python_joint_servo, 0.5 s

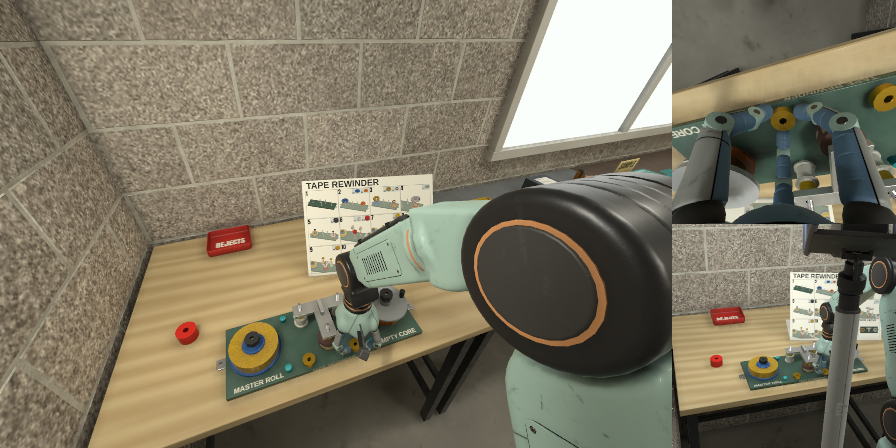R joints -18 19 110 -5 41 -39, 408 138 17, -1 0 -100, 49 87 0, 29, tips 0 -23 146, 19 10 146, -20 11 147. Torso joints 185. Base. Camera 65 205 619, 81 -5 -58, -6 -100 0
arm.servo_j([-0.313, 0.330, 1.926, -0.087, 0.716, -0.686])
arm.gripper.move(0.029)
arm.move_thumb(0.000, -0.023, 0.146)
arm.move_index(0.019, 0.010, 0.146)
arm.move_middle(-0.020, 0.011, 0.147)
torso.move(0.185)
base.move(0.000, 0.000, 0.000)

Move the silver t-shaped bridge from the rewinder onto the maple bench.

arm.servo_j([-0.314, 0.316, 1.922, -0.085, 0.734, -0.687])
arm.gripper.move(0.036)
arm.move_thumb(0.000, -0.025, 0.146)
arm.move_index(0.022, 0.012, 0.146)
arm.move_middle(-0.022, 0.013, 0.147)
